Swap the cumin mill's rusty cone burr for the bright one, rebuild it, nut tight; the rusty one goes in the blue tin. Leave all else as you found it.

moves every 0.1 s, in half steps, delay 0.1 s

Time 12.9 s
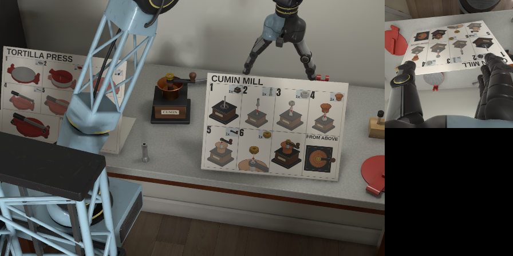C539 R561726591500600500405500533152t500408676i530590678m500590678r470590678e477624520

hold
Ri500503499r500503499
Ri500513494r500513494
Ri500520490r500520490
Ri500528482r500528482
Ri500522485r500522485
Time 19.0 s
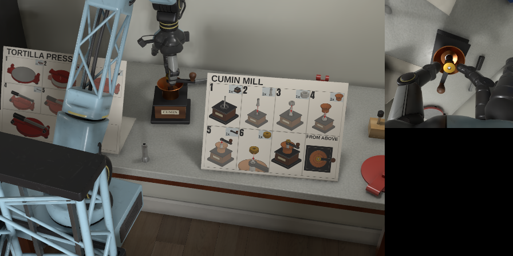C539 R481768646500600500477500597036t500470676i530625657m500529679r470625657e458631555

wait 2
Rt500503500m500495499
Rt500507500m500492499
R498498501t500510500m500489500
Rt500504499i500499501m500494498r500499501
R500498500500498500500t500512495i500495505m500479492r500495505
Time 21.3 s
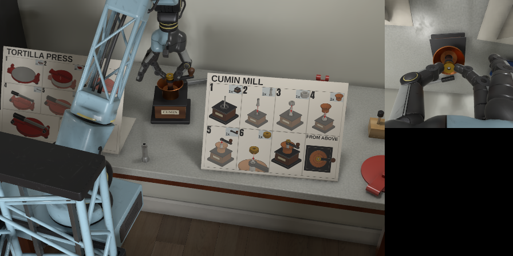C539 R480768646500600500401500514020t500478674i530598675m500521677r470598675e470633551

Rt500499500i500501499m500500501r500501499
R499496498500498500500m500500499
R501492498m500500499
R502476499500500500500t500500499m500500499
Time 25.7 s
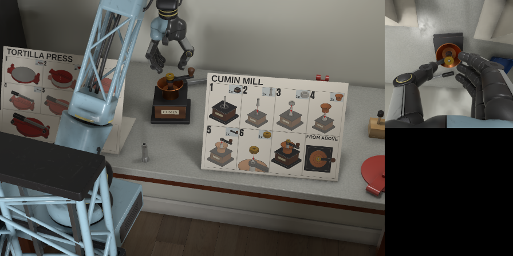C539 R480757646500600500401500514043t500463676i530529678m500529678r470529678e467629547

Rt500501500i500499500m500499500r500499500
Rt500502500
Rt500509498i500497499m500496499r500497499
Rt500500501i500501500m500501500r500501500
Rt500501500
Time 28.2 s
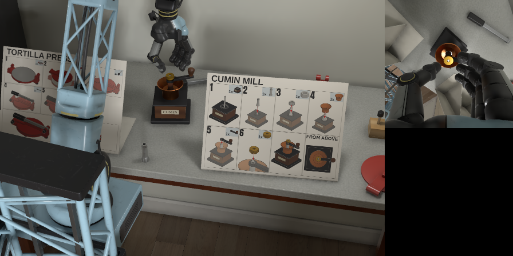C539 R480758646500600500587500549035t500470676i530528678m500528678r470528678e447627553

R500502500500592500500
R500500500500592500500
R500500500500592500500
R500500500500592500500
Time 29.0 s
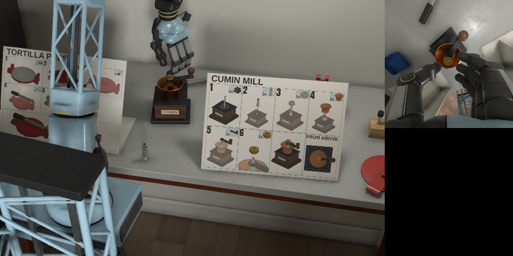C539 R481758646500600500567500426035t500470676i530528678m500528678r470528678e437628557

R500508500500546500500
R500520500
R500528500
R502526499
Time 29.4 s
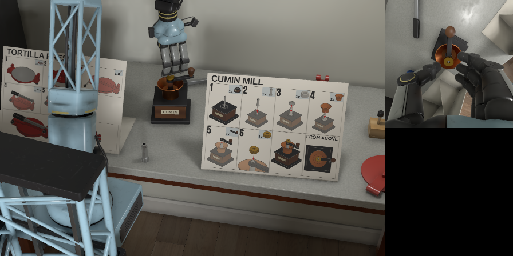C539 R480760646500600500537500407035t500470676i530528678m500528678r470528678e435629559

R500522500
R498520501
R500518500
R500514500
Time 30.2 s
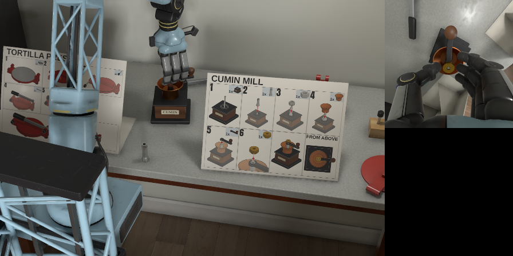C539 R481767646500600500538500407035t500470676i530528678m500528678r470528678e436632563

hold
Rt500503500i500498500m500497500r500498500
Rt500506500i500494500m500494500r500494500
R498500501t500509500i500491500m500491500r500491500
R498500501500498500500t500502500i500499500m500499500r500499500
Rt500505498i500499499m500498499r500499499
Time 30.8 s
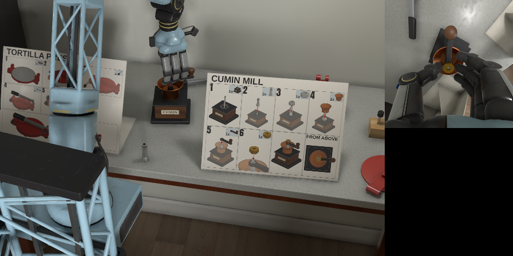C539 R481768646500600500538500407026t500474676i530523678m500523678r470523678e435632563

Rt500508497i500498499m500496498r500498499
R499500498500498500500t500510496i500496499m500494498r500496499
R499500498500492500500t500509497
R501500498500462500500t500509497i500497499m500493498r500497499
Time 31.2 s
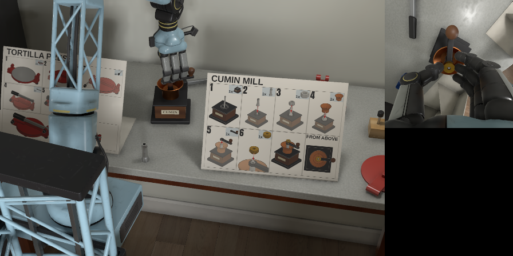C539 R480768646500600500539500408023t500477675i530521677m500523678r470520677e436632563

R501498498500428500500
R501498498500408500500
R501498498500404500500i500499500
R501498498500406500500
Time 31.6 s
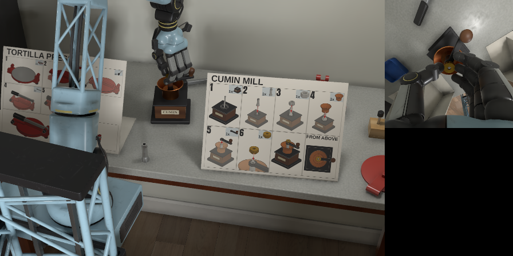C539 R480768646500600500574500433023t500477675i530518676m500523678r470518676e439631561

R501498498500406500500r500499500
R503498497500406500500i500499500m500492498
R503498497500406500500
R504498499500404500500
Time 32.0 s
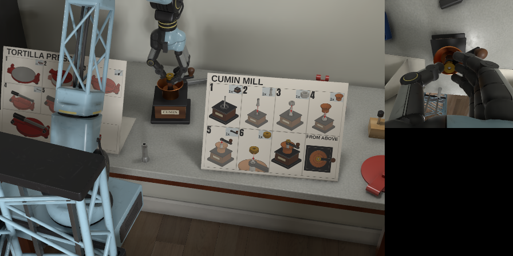C539 R480768646500600500600500495023t500477675i530517676m500523678r470517676e445631559

R504500499500404500500
R504500499500406500500
R504498499500406500500
R504498499500406500500
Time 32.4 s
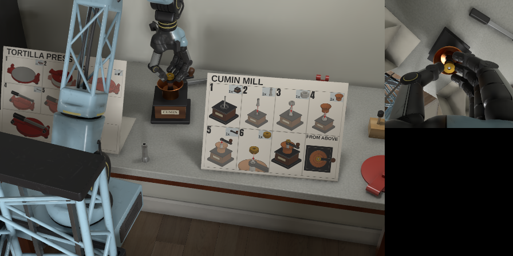C539 R480768646501600500580500560023t500477675i530517676m500523678r470517676e451630557

R504500499500406500500
R504500499500406500500
R502498501500406500500
R502498501500406500500
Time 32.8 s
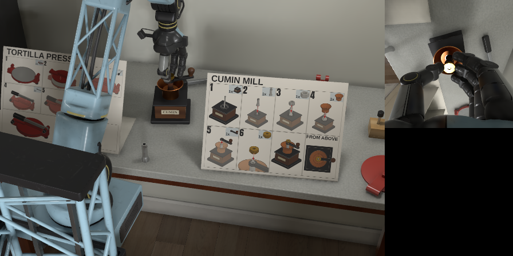C539 R480768646501600500532500595023t500477675i530517676m500523678r470517676e457630555

R502500501500404500500e540506489
R502500501500404500500
R502500501500406500500m500491498
R500500500500406500500
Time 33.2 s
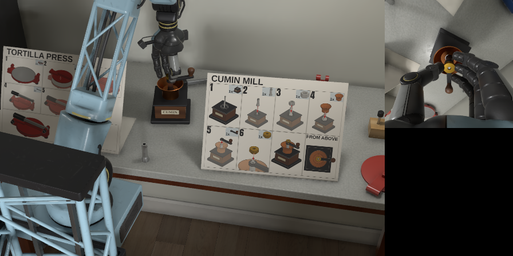C539 R480768646500600500457500590023t500477675i530517676m500523678r470517676e464631553

R502500499500404500500
R502500501500402500500
R500500500500402500500
R500500500499404498500r500499500
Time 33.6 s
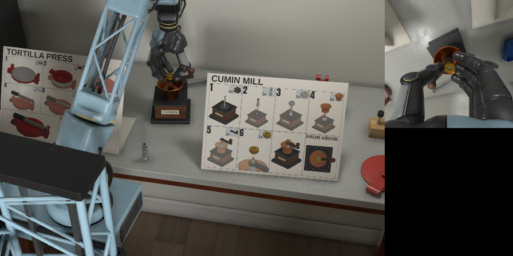C539 R480768646500600500409500541023t500478675i530517676m500523678r470517676e471633551

R500500500499404498500
R500500500500402500500
R500500500500402500500
R499500498500404500500
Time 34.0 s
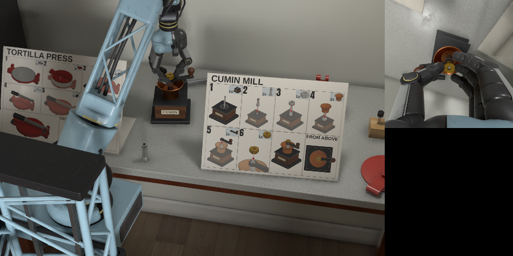C539 R480768646500600500404500471022t500478675i530517676m500523678r470516676e479636549

R499500498500404500500
R499500498500416500500e544520487
R499500498502450499500i500499500m500491497
hold
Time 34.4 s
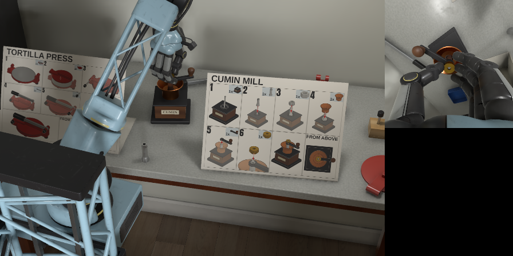C539 R480768646500600500444500417022t500477675i530517676m500523678r470516676e488639547

Rt500509498
hold
Rt500506498m500494498
Rt500501499m500499500
R501500498500514500500t500500499i500501500m500501500
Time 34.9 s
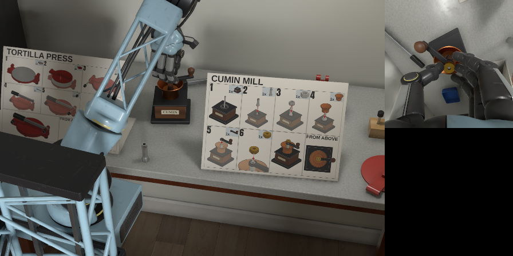C539 R480767646500600501450501413023t500477676i530516676m500523678r470516676e489640546

R501500498498550501500t500499500r500501500
R499500498498582501500i500502500m500501500r500502500
R498500501500596500500t500499500i500502500m500501500
R500498500500598500500t500496500i500505500m500504500r500505500
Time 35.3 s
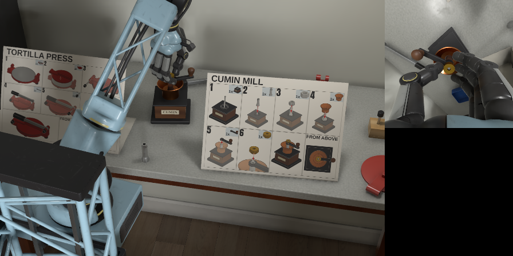C539 R480768646500600500425500433026t500475675i530517676m500524678r470517676e485638547

R500498500500598500500t500494500i500508501m500505500r500508501
R500500500500596500500i500508502m500503500r500508502
R500500500500596500500t500498501i500506502r500506502
R500500500500596500500t500499500i500504501r500504501
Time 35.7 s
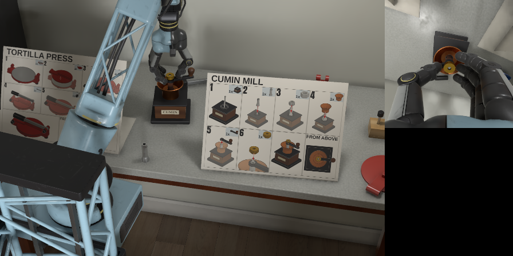C539 R480767646500600500400500490033t500471676i530522677m500528678r470522676e476634549

R500498500500598500500
R500500500500596500500
R500500500500594500500i500501500r500501500
R500500500501594502500
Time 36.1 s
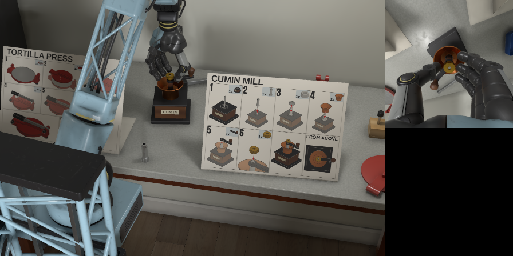C539 R480768646500600500419500558035t500470676i530527678m500528678r470527678e468632552

R500498500501594502500
R500500500500594500500
R500500500500592500500
R498500501500592500500
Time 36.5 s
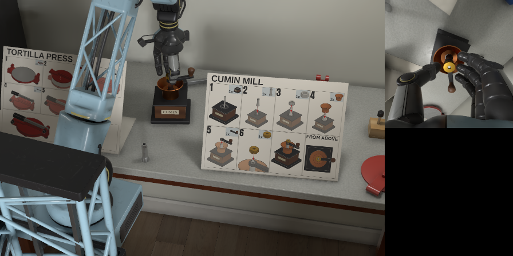C539 R480767646500600501483499599036t500470676i530528678m500528678r470528678e461631554

R499498498500594500500
R500500500500594500500
R500500500501592502500e479500508
R500500500501592502500
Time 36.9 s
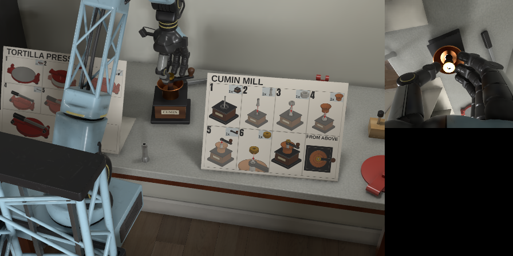C539 R480767646500600500549499587036t500470676i530528678m500528678r470528678e454630556

R501500498500594500500
R498500501500594500500
R498500501500592500500
R500500500500592500500
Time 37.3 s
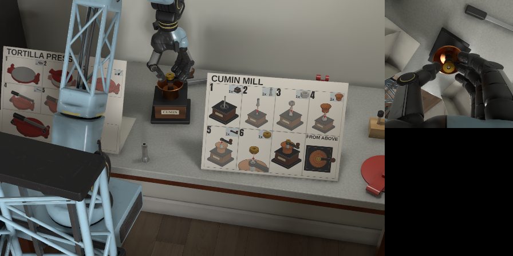C539 R480768646500600501593500536036t500470676i530528678m500528678r470528678e449630557

R500500500501592502500
R500500500501594502500
R502500499498594501500
R500500500498592501500
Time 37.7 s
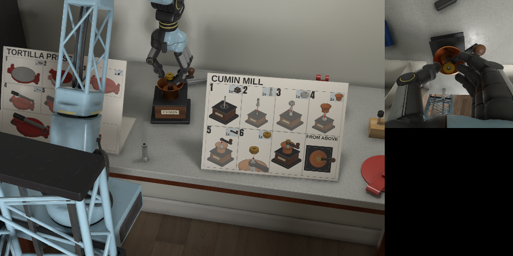C539 R480768646500600501597500477036t500470676i530528678m500528678r470528678e443631560

R498500501500592500500
R500500500500594500500
R500500500500576500500
R500500500500540500500
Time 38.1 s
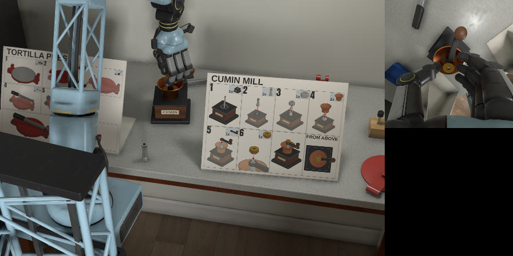C539 R480767646500600500553501415036t500470676i530528678m500528678r470528678e436631562

hold
hold
R500500500
Rt500503500i500497500m500496500r500497500
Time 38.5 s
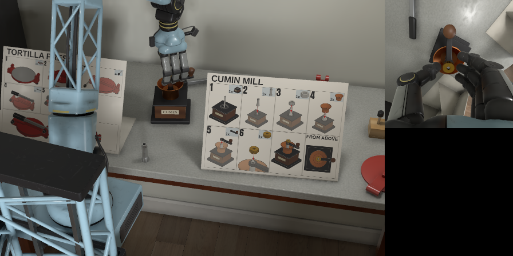C539 R480767646500600500537501407036t500470676i530528678m500528678r470528678e435632563

Rt500506500i500493500m500493500r500494500
R500500500500498500500t500509500i500490500m500494500r500491500
Rt500504500i500495500m500494500r500495500
R500500500500498500500t500501500i500495500m500499500r500495500
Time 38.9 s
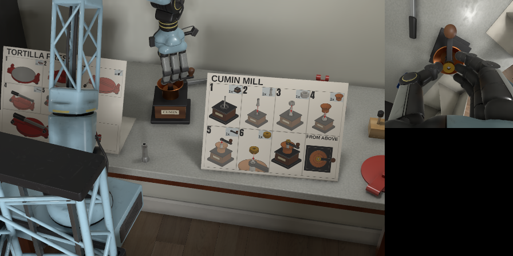C539 R480767646500600500538501408025t500475676i530521678m500523679r470522678e435632563

Rt500502499i500500499m500497499r500500499
R500500500500498500500t500507498i500498499m500495498r500498499
Rt500511496i500496498m500493497r500497498
R502500499500482500500t500511496
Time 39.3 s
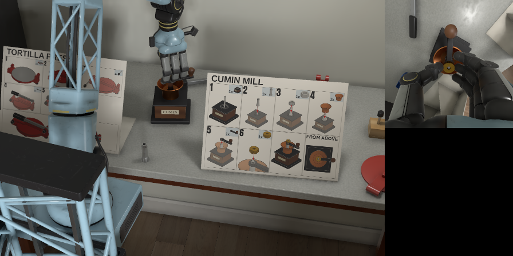C539 R480767646500600500539500408024t500476676i530519677m500523678r470519677e435632563

R501500498499446498500t500511496i500496499m500492498r500497499
R501498498499418498500t500510497e532494487
R501498498500408500500
R501498498500406500500
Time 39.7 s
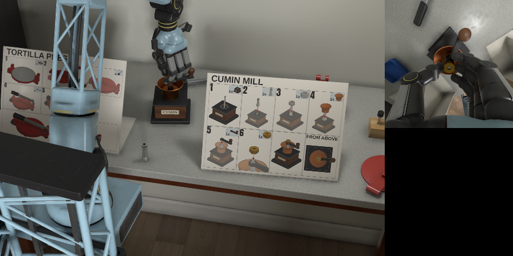C539 R480768646500600500573500432022t500477675i530514676m500523678r470516676e438631562

R501498498500404500500r500499500
R502498499500404500500m500491497
R504500499500406500500i500499500
R504500499500406500500
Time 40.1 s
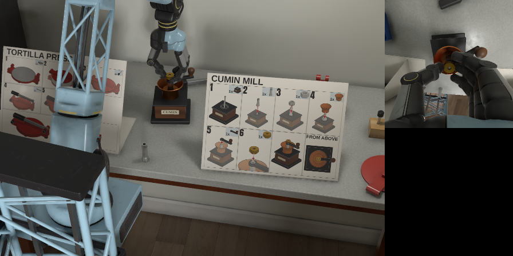C539 R480768646500600500600500494022t500477675i530514676m500523679r470515676e444630559

R504498499500406500500
R502498499500406500500
R502500499500406500500
R502500499500406500500
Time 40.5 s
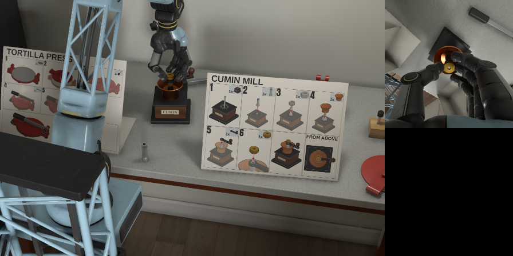C539 R480767646501600500581500559022t500477675i530513676m500523678r470515676e450630557

R502498499500406500500t500510497m500490497r500499500
R502498501500406500500
R502500501500404500500
R502500501500406500500
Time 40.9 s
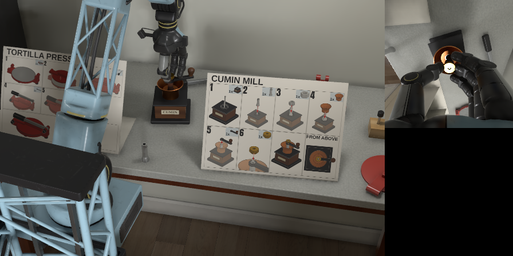C539 R480767646501600500526500597022t500478675i530513676m500523678r470514676e456630555

R502500501500406500500
R502500501500406500500
R501500502500406500500e540506487
R500500500500406500500
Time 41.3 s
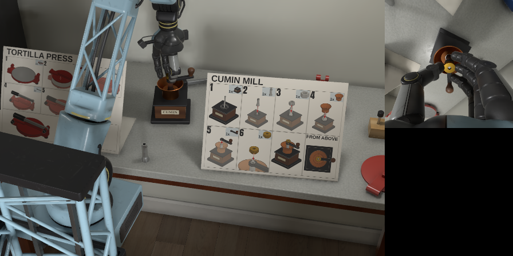C539 R480767646500600500459500591022t500478675i530513676m500523679r470514676e462631553

R500500500500404500500
R500500500500404500500
R500500500500404500500
R500500500500402500500
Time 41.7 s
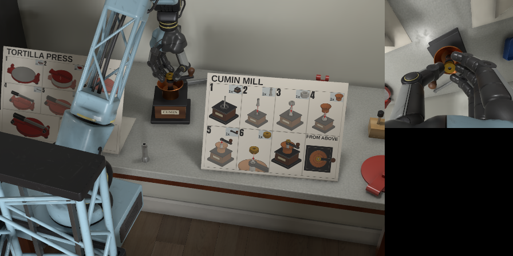C539 R481767646500600500410500543022t500478675i530513676m500524679r470514676e470633551

R498500501500402500500
R498500501500404500500
R498500499500404500500
R499500498499402498500
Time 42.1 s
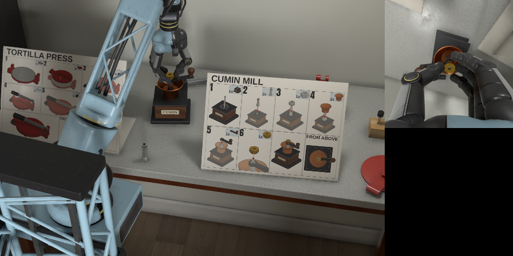C539 R481767646500600500404500473022t500478675i530513676m500523679r470514676e478635549

R499500498499402498500
R499500498500404500500
R499500496500428500500
R499500496500466500500
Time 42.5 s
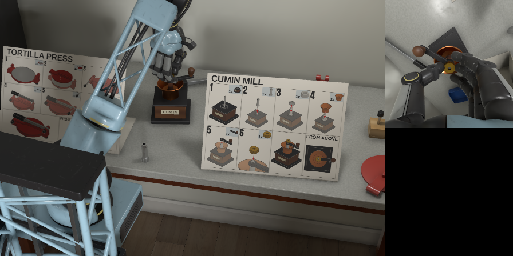C539 R480767646500600500438500422022t500478676i530513676m500523679r470514676e486639547

hold
hold
Rt500507498m500492498
R499498498500510500500t500502499m500498499
R499498498500542500500t500499500m500501500
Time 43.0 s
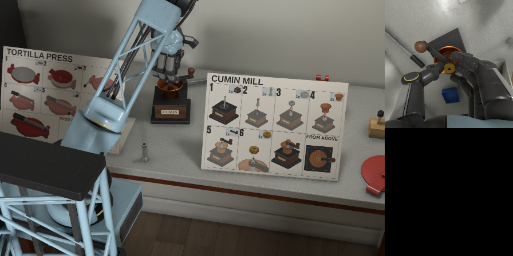C539 R480767646500600500451500413022t500478676i530513676m500523679r470514676e488640546

R499500498500578500500i500501500r500501500
R499500498500596500500t500499500i500502500m500501500r500502500
R499498498500598500500m500501500
R499498498501598502500t500497500i500504500m500503500r500504500
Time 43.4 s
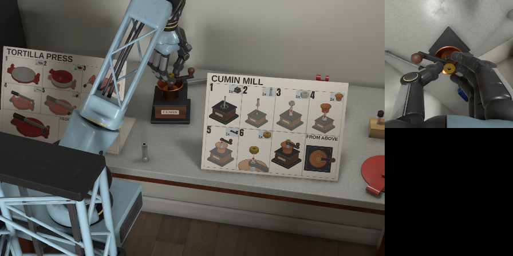C539 R480767646500600500417500444026t500475676i530514676m500525679r470515676e482637548

R500500500501598502500t500493500i500510501m500505500r500509501
R500500500498598501500t500492499i500511501m500504499r500510501
R500500500498596501500t500496500i500509502m500501500r500509502e468490511
R500498500500596500500t500499500i500506501m500500499
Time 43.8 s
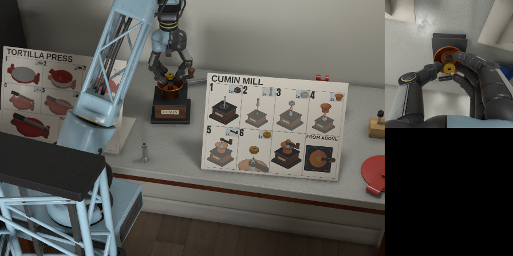C539 R480767646500600500401500513035t500470676i530522677m500529679r470522677e474634550

R502500499500596500500m500499500
R500500500500596500500t500501500
R498500501500594500500r500501500
R500498500500594500500
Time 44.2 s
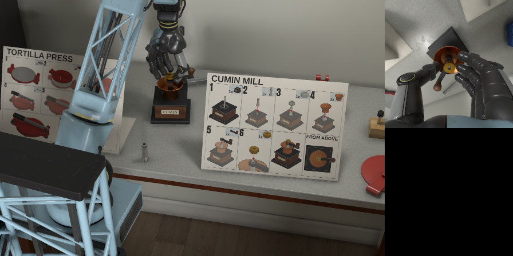C539 R480767646500600500433500575036t500469676i530528678m500528678r470527678e467632552

R500500500500592500500
R500500500500592500500
R500500500500594500500
R500498500501594502500
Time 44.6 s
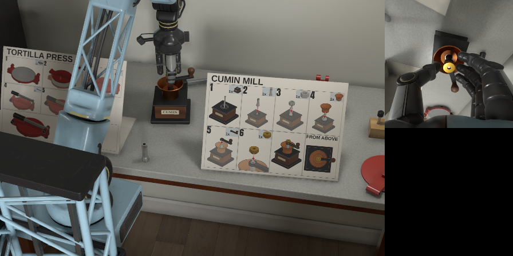C539 R480767646500600500496500600036t500469676i530528678m500528678r470528678e460631554

R500500500501592502500
R500500500500592500500
R500500500500594500500
R498500501500594500500
